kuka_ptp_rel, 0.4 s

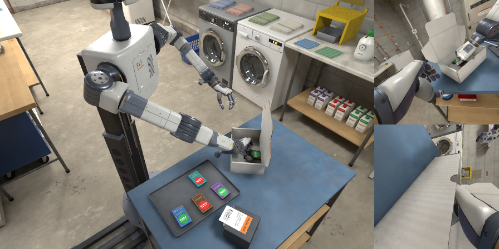R joints 66 -7 -138 43 69 12 -23, 599 127 818, 63 15 -77, -24 97 0, 36, tips 15 11 124, 15 78 125, 7 45 63, -10 43 56, -22 42 51. L joints -33 66 -8 113 9 -3 61, 410 322 938, 29 -36 -89, -92 14 -36, 32, tips 15 -23 124, 21 -70 125, 4 -70 125, -13 -71 122, -28 -73 109. Torso joints 861. Base. Camera 651 -788 1860, -30 67 -68, 93 36 -5

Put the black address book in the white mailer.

R: PTP_REL {A1 -0.01, A2 0.23, A3 0.48, A4 0.34, A5 0.10, A6 -0.25, A7 -0.61}
R: GRIP(20.5)
R: SET_thumb({thumb_x 0.2, thumb_y -2.4, thumb_z 0.8})
R: SET_index({index_x -0.4, index_y 2.3, index_z 0.6})
L: PTP_REL {A1 -2.08, A2 -1.57, A3 2.29, A4 0.20, A5 0.01, A6 0.22, A7 -0.01}
L: GRIP(32.1)
